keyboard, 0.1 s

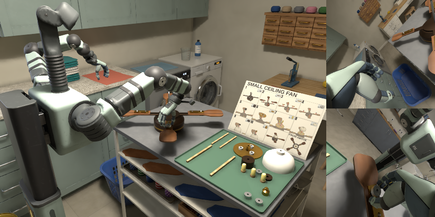R 20 594 1096, 1 100 0, -83 1 -55, 34, tips 12 16 104, 17 62 105, 3 62 105, -10 62 102. L -362 430 1392, 0 100 0, -60 0 -80, 48, tips 13 -9 104, 17 -70 106, 4 -70 105, -10 -71 103. Base. Camera 712, -1 42 91, 100 1 0

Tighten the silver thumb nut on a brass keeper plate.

R> x3 thumb 1 3 0 index 0 -2 0 middle 0 -2 0 ring 0 -2 0
